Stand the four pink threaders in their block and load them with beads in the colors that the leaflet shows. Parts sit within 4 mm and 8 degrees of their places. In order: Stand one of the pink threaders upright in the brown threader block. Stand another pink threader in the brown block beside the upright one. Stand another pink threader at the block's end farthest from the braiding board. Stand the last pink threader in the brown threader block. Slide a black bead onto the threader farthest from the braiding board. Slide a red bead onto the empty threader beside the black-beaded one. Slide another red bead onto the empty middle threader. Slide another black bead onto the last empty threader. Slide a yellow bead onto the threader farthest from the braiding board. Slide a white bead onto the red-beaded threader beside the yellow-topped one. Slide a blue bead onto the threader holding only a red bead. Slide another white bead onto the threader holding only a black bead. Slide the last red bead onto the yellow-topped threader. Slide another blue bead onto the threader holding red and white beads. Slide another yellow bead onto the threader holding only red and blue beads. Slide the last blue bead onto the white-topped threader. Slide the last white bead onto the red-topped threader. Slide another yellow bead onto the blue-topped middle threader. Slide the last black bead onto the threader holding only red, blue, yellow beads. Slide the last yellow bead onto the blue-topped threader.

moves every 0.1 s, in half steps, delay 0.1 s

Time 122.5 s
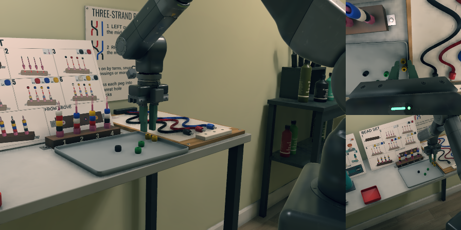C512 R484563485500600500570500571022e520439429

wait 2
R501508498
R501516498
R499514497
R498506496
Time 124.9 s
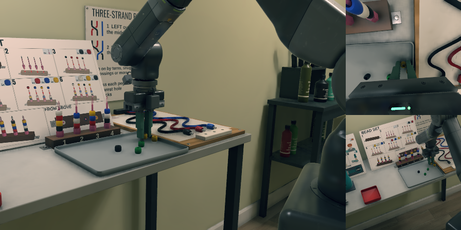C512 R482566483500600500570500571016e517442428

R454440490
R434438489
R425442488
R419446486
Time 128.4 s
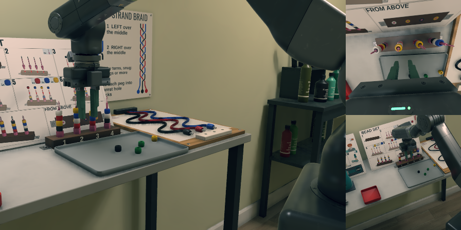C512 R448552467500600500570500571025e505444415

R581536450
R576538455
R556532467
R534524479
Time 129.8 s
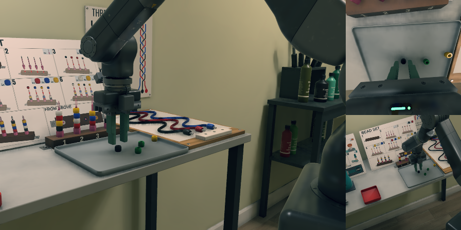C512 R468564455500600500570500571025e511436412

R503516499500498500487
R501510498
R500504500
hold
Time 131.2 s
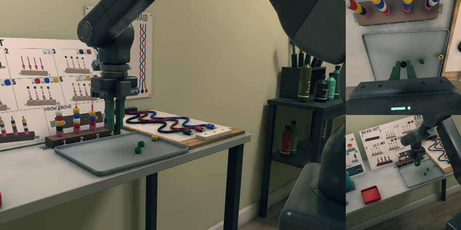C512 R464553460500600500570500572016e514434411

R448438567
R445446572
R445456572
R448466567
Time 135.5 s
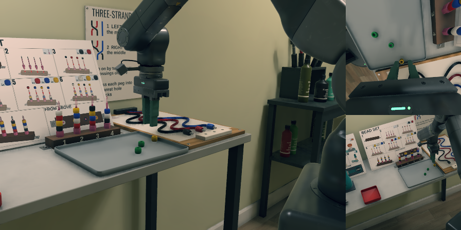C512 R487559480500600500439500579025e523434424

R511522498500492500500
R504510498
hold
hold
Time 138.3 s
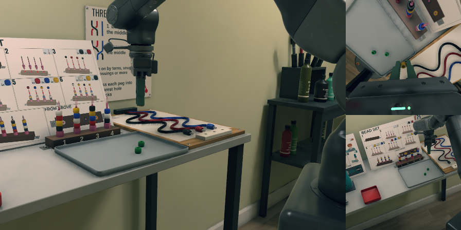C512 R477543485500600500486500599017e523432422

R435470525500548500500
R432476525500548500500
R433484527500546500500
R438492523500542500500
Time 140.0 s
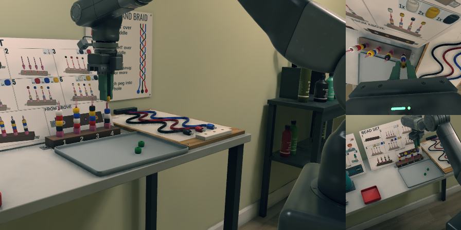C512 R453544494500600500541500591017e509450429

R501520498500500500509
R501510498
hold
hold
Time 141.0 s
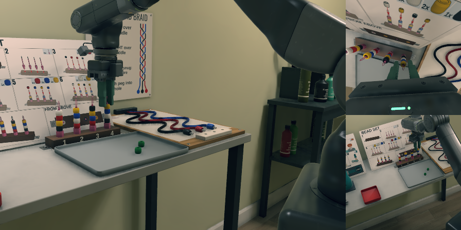C512 R453546494500600499542501591026e508451429

R506422483500518500540
R508420465500522500540
R508434446500522500540
R510462424500522500540
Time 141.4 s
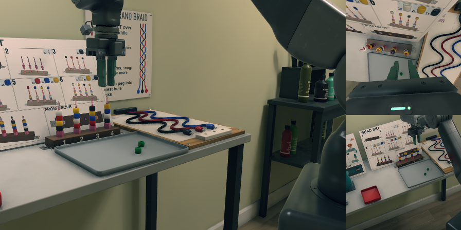C512 R454531489499600500554500584026e512443425

R511490412500524500540
R511508415500522500540
R510510428498518499540
R506498454498510499540
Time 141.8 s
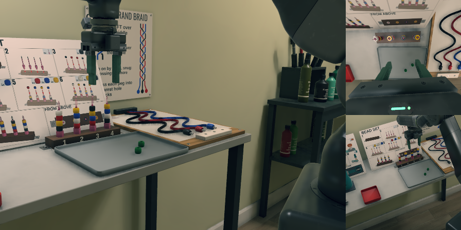C512 R456529471500600500567500574066e517432413

R503486476500504500540
R504488490500502500536
hold
hold
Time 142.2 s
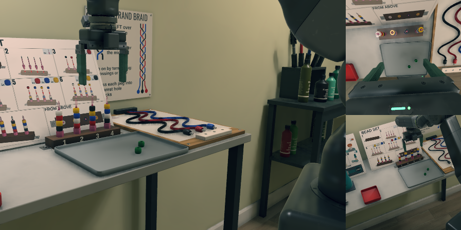C512 R457528467500600500570500571110e519429410

hold
hold
hold
hold
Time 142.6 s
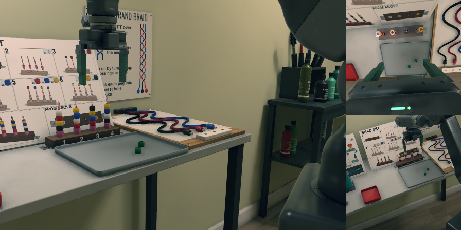C512 R457528467500600500570500572110e519429410

hold
hold
hold
hold
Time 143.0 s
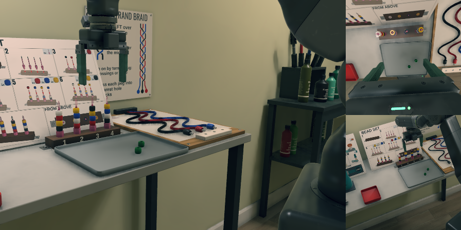C512 R457528467500600500570500572110e519429410

done
